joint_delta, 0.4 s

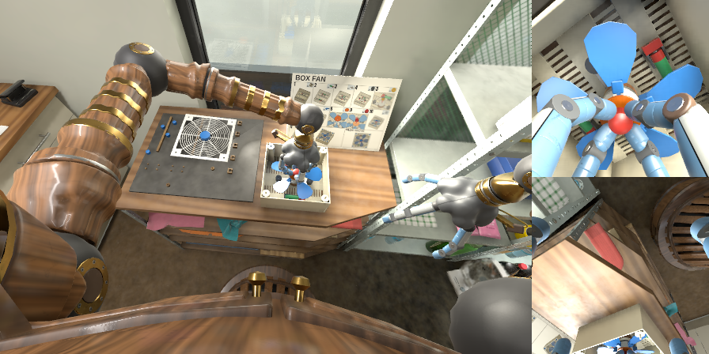R joints -69 -55 90 144 73 -109 -75, 366 -420 213, 9 15 -99, -25 96 12, 195, tips 0 -110 179, 109 0 179, 0 109 179, -109 0 179. L joints 15 84 -111 104 78 -71 -77, 554 -68 84, 0 0 -100, 98 21 0, 20, tips 0 20 178, 20 0 177, 0 -20 178, -20 0 177. Torso joints 414. Base. Head 6 60. Camera 101 4 821, 49 5 -87, 10 -100 0

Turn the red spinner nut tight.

R499499503501502499502500t500500500i500500500m500500500r500500500 L490525479501518526066485t500489494i485502492m502517491r515498492 T499 B500500500 E499500
